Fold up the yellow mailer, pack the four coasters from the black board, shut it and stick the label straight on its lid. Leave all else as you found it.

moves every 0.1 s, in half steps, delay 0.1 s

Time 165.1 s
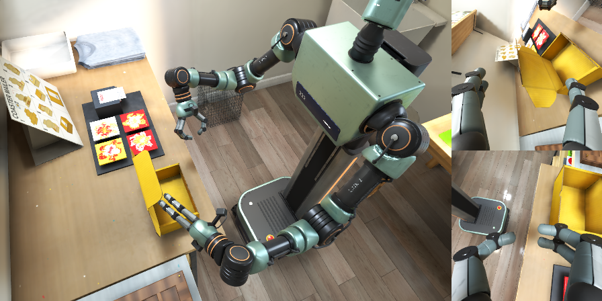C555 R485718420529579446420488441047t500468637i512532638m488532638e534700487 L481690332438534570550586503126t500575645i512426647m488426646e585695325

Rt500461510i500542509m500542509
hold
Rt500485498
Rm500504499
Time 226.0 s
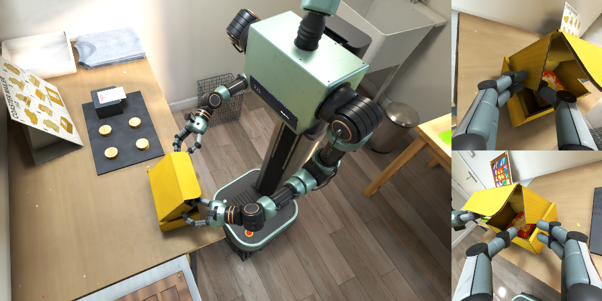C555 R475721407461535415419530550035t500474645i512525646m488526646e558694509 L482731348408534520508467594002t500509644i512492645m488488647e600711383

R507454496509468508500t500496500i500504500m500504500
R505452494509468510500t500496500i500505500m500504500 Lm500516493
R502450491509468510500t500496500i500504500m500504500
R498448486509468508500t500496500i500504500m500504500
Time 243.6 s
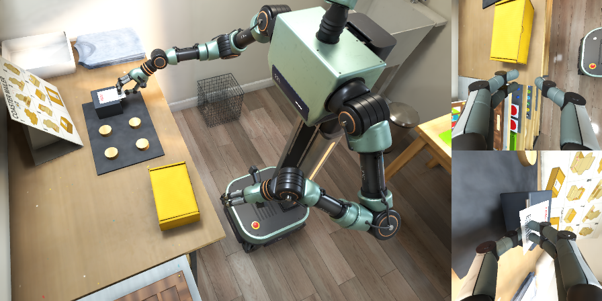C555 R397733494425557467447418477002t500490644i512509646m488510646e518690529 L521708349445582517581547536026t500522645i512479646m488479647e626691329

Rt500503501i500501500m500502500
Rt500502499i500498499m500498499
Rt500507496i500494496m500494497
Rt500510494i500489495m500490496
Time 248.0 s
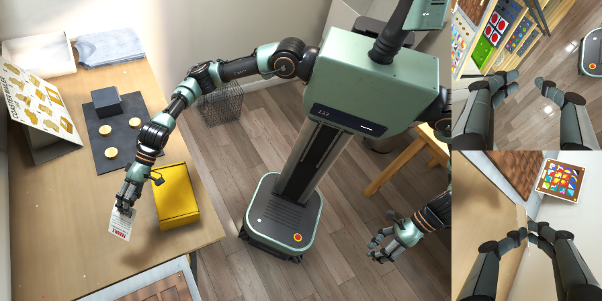C555 R438702338466557425476418448000t500494643i512507645m488506645e492672453 L626708311448582476536547581026t500522645i512479646m488479647e718691366

R505496503
R510500512499506502500
R519502522499514502500
R524504526497516503500
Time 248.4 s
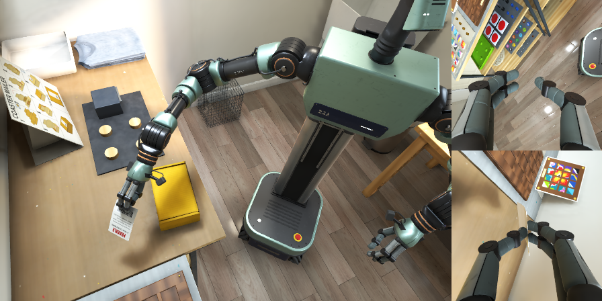C555 R440703340461556427474417450000t500494643i512507645m488506645e492670457 L626708311448582476536547581026t500522645i512479646m488479647e718691366

R524502526497516503500
R524504526497516505500
R526504526497518505500
R526504526497518503500
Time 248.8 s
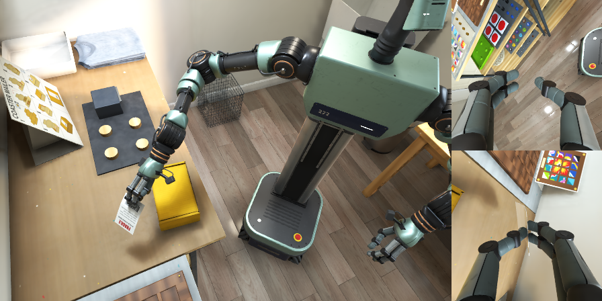C555 R444704345452554431471416455000t500494643i512507645m488506645e492666463 L627708311448582476536547581026t500522645i512479646m488479647e718691366

R525504528497516503500
R525504528497516503500
R530506533497520503500
R547510553493532506500
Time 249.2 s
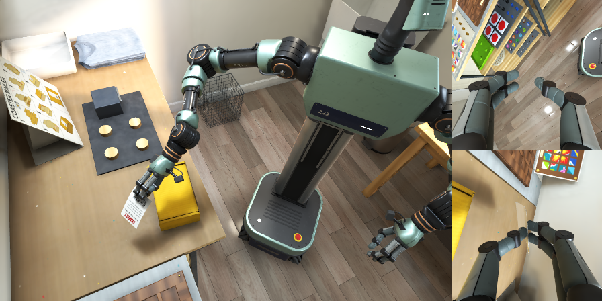C555 R450705352440551438467414461000t500494643i512507645m488506645e492663466 L627708311448582476536547581026t500522645i512479646m488479647e718691366

R565514573491546511500
R570512582491550511500
R564510575492546509500
R555510567492540509500
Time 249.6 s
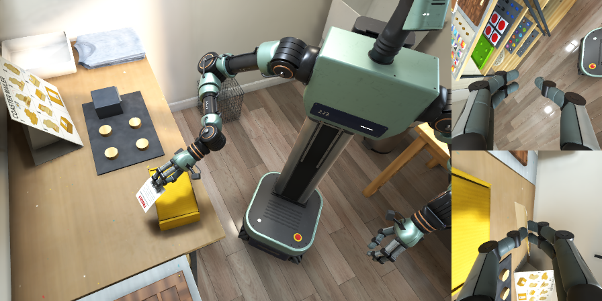C555 R462708366422543455464410477000t500494643i512507645m488506645e507681472 L627708311448582476536547581026t500522645i512479646m488479647e718691366

R546510557494534508500
R537508548496528507500
R530506537497522505500
R518504520497514503500
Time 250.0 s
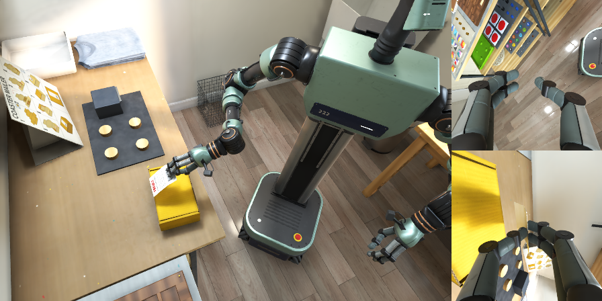C555 R470709377412538472464407488000t500494643i512507645m488506645e529696472 L627708311448582476536547581026t500522645i512479646m488479647e718691366

R507502508
hold
hold
hold
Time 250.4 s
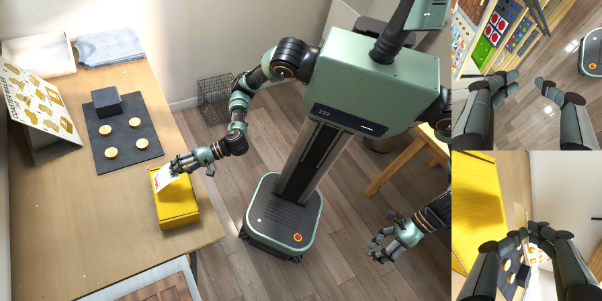C555 R470710377411537473464407489000t500494643i512507645m488506645e533698471 L627708311448582476536547581026t500522645i512479646m488479647e718691366

hold
hold
R500498500
hold
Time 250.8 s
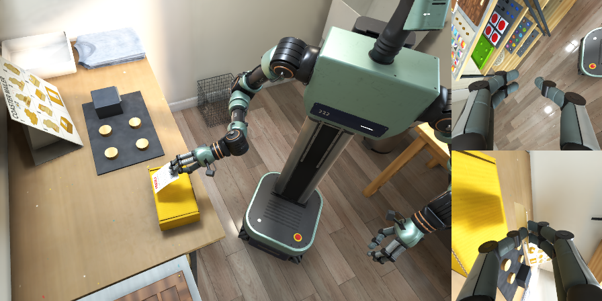C555 R470710377411537473465407489000t500494643i512507645m488506645e532698471 L627708311448582476536547581026t500522645i512479646m488479647e718691366

hold
hold
R501532502502498493500
R501560502506498484500
R506562505509498474500
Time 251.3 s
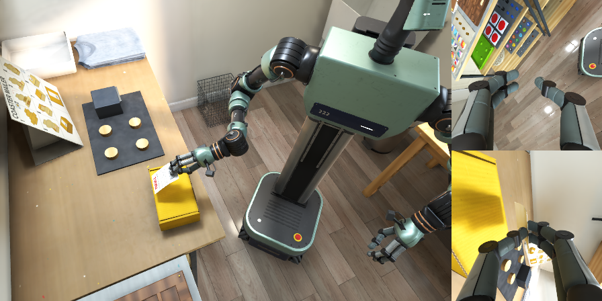C555 R470714377413540472461409488000t500494643i512507645m488506645e533698471 L627708311448582476536547581026t500522645i512479646m488479647e718691366

R510540505509500468500
R512530505512500461500
R512524505512500461500
R509520504512500463500
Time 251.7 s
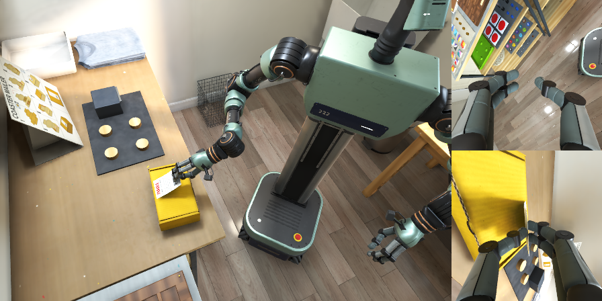C555 R472724377425561476442421482000t500494643i512507645m488506645e523694470 L627708311448582476536547581026t500522645i512479646m488479647e718691366

R505516503513500465500
R502508501508500477500
hold
hold
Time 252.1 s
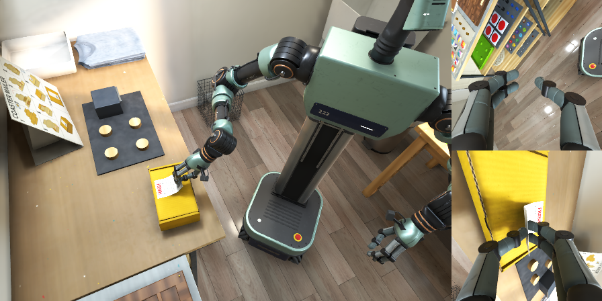C555 R474727378438576481427435477000t500494643i512507645m488506645e513689468 L627708310448582476536547581026t500522645i512479646m488479647e718691366

hold
hold
hold
R501506502504500484500
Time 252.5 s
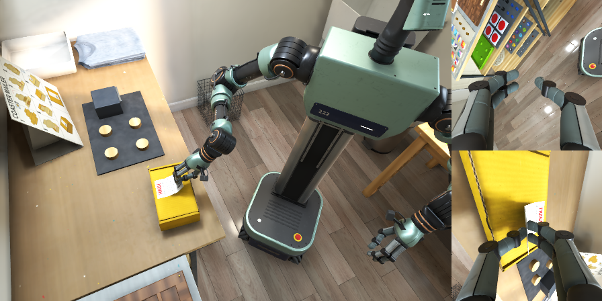C555 R474727378438576481427435477000t500494643i512507645m488506645e513689468 L627708311448582476536547581026t500522645i512479646m488479647e718691366

R502512501510500470500
R501512502512500463500
R500510500512500463500
R498506501512500461500
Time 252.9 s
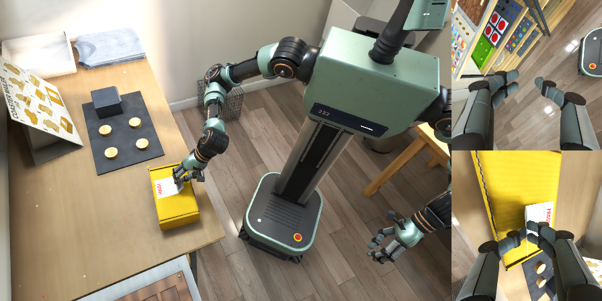C555 R474730378457589487415455473000t500493644i512507645m488506645e504682465 L626708310448582476536547581026t500522645i512479646m488479647e718691366

R498506501512500461500
R498506501512500463500
R496508501512500463500t500505498i500494498m500493497
R496506501509500468500t500502499i500498499m500498499
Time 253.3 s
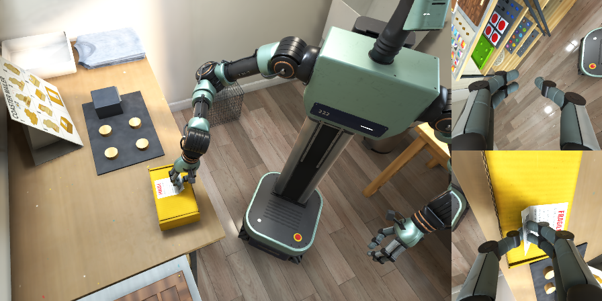C555 R474731378482598495406481470000t500492644i512507645m488507645e498679459 L627708311448582476536547581026t500522645i512479646m488479647e718691366

R498506501507500475500t500500499i500501500m500501500
R501508502508500477500t500499499i500503500m500503500
R501510502509500474500t500501499i500501500m500501500
R501512502509500474500t500501499i500501500m500501500
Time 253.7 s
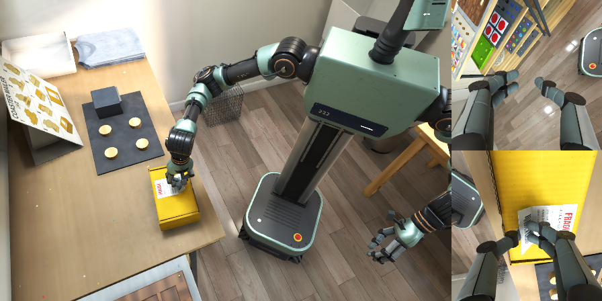C555 R473732378500600500405500470004t500489644i512510646m488510645e498680453 L627708311448582476536547581026t500522645i512479646m488479647e718691366

R503514503506500479500t500497499i500504500m500504500
R506514505506500484500t500492500i500508501m500508501
R507512504505500488500i500507501m500508502
R512508505t500489501i500510501m500511502
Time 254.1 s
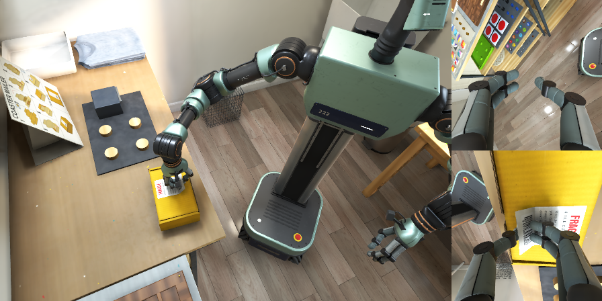C555 R473733378512599504405512470016t500483644i512516646m488516646e498682448 L626708310448582476536547581026t500522645i512479646m488479647e718691366

R514504504t500489501i500511501m500511501
R512502507t500487501i500514502m500514502
R512500505t500487501i500515503m500516503
R517502508t500486500i500517502m500518502
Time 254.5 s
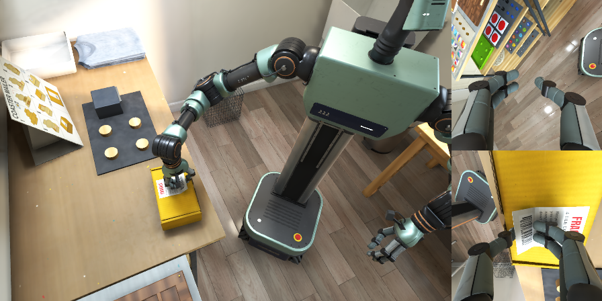C555 R476732378513599504406513470033t500472645i512523645m488522645e498682449 L627708311448582476536547581026t500522645i512479646m488479647e718691366

R521506508t500498501i500515502m500515502
R529508512t500503500
R535508513t500505500
R540510515501500496500i500501501m500502501
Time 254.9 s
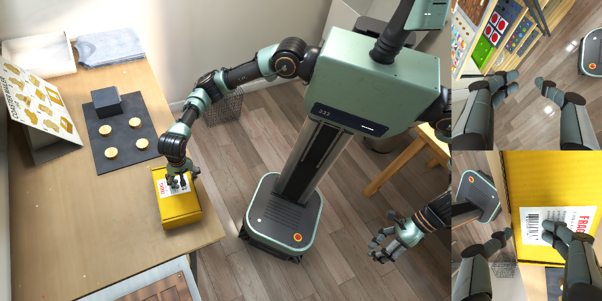C555 R480732380511599504405512470050t500470646i512537647m488537647e498681453 L627708311448582476536547581026t500522645i512479646m488479647e718691366

R533512513t500502500i500496501m500497501
R506510507i500493501m500494501
R476510497i500492500m500491501
R450510487i500492500m500490500
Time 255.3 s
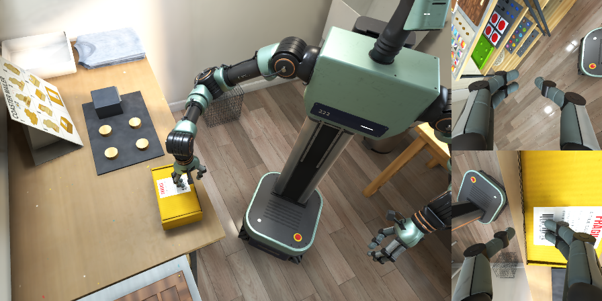C555 R483732380512599504406512470044t500472645i512533647m488534647e498681453 L627708311448582476536547581026t500522645i512479646m488479647e718691366

R439508483i500496500m500495500
R434508482
R434506482
R439506483i500505502m500505502
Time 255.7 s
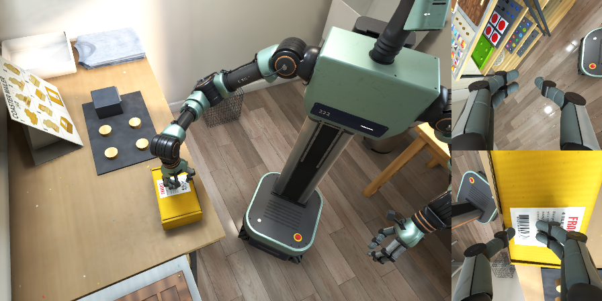C555 R471732377514599504406514470032t500472645i512522646m488521645e498683444 L627708311448582476536547581026t500522645i512479646m488479647e718691366

R448506486i500506502m500506502
R467506493i500507502m500508502
Ri500509502m500509502
Ri500510502m500510502
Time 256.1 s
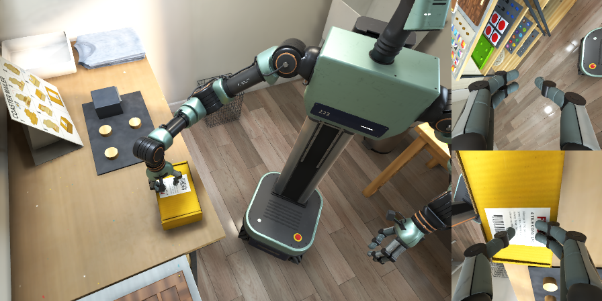C555 R462732374514599504406514470032t500472645i512522646m488522646e497683438 L627708311448582476536547581026t500522645i512479646m488479647e718691366

Ri500510502m500510502
R497506503t500497500i500513502m500513502
R494490502i500514502m500514502
R498472501501500502500t500497500i500515501m500515502
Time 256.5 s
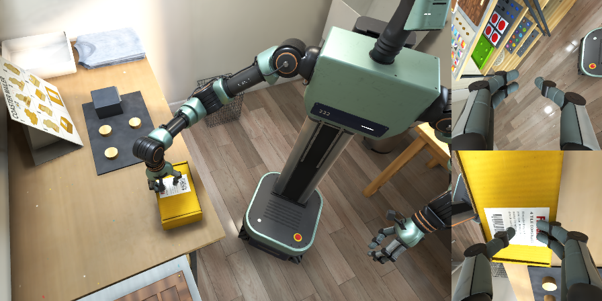C555 R462732374513599504406514470038t500471645i512526646m488526646e497683438 L627708311448582476536547581026t500522645i512479646m488479647e718691366

R520464505498500509500t500497500i500508500m500508500
R550462513494500516500t500495500i500501499m500501499
R572460519492500523500i500497499m500497499
R580458518493500525500t500495500i500499499m500499499
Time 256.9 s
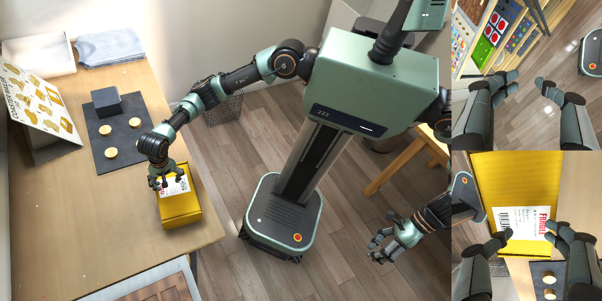C555 R469724375503600501405503470053t500466645i512537647m488537647e495678449 L626708311448582476536547581026t500522645i512479646m488479647e718691366

R584460515492500523500
R577464513492500521500t500495500i500503500m500503500
R570466513491500519500
R562470511492500517500t500496500i500504500m500504500
